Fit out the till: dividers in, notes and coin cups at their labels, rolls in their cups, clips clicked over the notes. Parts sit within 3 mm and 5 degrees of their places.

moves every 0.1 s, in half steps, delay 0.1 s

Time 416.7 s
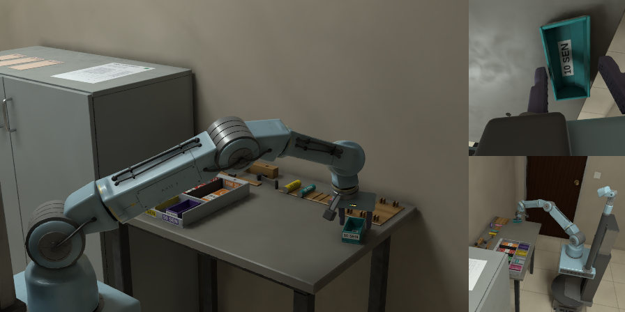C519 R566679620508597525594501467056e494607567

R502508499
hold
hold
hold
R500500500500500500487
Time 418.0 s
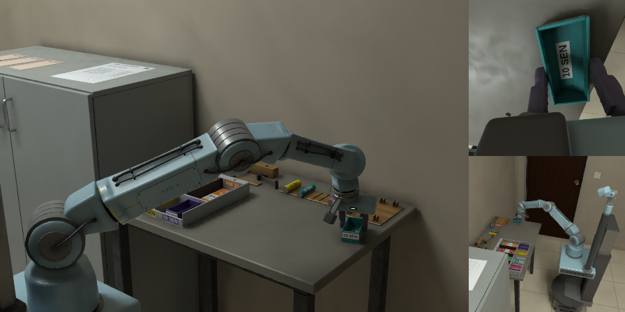C519 R566678620508596525594501467045e494607567

R478440510
R455438518500502500500
R430446527498506501500
R414460534498506501500
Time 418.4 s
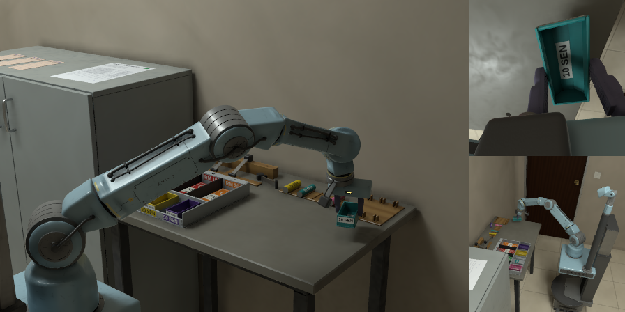C519 R559667623509596525594501465045e487594567

R405472539500506500500
R402484538500506500500
R400494541500506500500
R400498541498506501500
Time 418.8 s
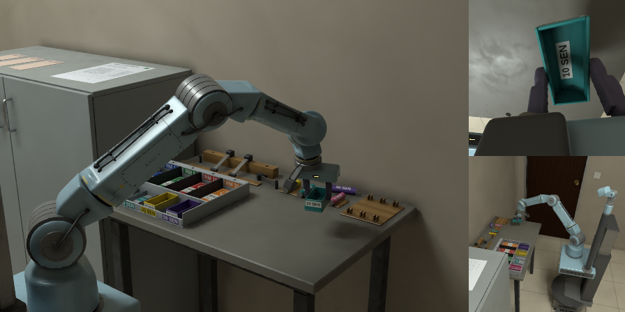C519 R535662632510597524592500460045e475579570

R399498540498508501500e451458518
R399500540500506500500e451462518
R399500540500506500500
R398500542500506500500
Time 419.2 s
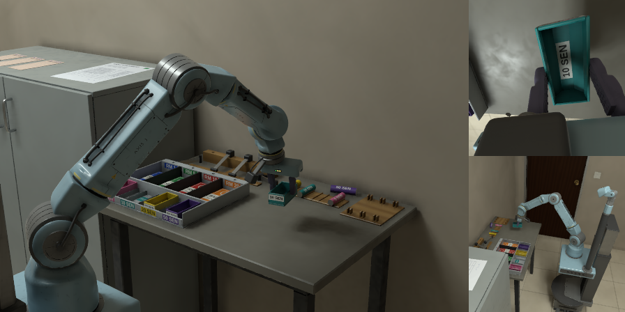C519 R513662641511597523589500455045e463570575

R400498541500506500500
R399498540500506500500
R399500540498506501500
R399500540498508501500
